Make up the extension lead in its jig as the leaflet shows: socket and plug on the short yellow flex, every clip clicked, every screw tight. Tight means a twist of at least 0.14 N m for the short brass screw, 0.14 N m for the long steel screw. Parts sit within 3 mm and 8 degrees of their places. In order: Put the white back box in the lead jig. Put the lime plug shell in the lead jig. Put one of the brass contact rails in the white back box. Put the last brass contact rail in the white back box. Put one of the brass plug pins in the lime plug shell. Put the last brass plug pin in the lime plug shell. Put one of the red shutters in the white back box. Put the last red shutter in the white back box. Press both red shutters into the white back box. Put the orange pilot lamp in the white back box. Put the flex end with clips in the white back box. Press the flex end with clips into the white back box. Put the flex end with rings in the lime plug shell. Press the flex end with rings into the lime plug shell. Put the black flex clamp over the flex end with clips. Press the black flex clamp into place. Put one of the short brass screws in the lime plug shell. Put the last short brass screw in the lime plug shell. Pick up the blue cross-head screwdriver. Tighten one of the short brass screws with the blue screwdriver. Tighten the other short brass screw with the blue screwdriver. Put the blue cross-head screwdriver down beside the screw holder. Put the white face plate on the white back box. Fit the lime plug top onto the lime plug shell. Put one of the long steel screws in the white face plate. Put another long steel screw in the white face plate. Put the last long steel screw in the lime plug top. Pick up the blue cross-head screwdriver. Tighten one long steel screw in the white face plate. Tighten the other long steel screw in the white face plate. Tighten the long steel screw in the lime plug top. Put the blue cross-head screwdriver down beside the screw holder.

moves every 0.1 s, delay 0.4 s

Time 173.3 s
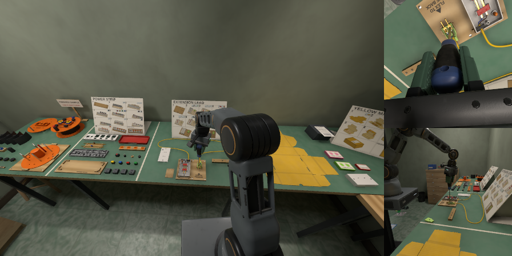C541 R512640366490599486419500559031e534549300

R500502501500557499500
R500502500500536500500
R500502500500514500500
hold
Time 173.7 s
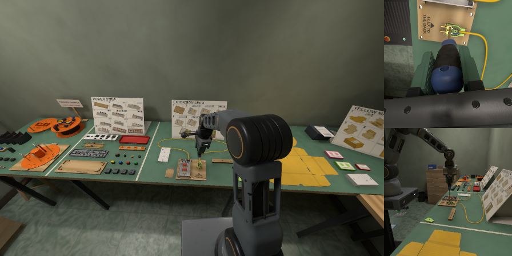C541 R512640366483599499496500600031e535546296

hold
R500499500500494500500
R500496500500486500500
R500495500500468500500
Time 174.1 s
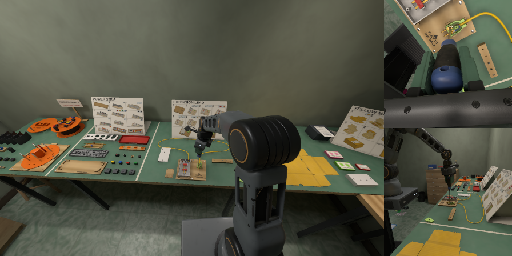C541 R512640366485599506538500593031e535545294

R500497499500451500500
R500499499500443500500
R500500499500441500500
R500499499500441500500
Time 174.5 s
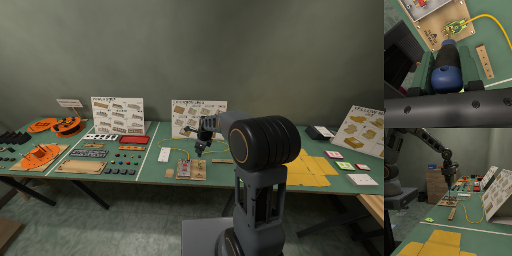C541 R512640366484599505528500596031e536545293

R500500500499442500500
R500500500500442500500
R501500500500441501500
R501500499500441500500
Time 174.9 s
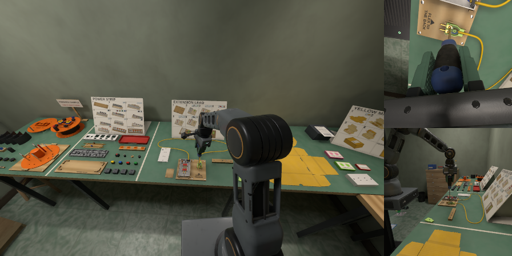C541 R512639366486599493452500588031e535547298

R501500500500442500500
R501500500500442500500
R502500501500441500500
R501500501500441500500
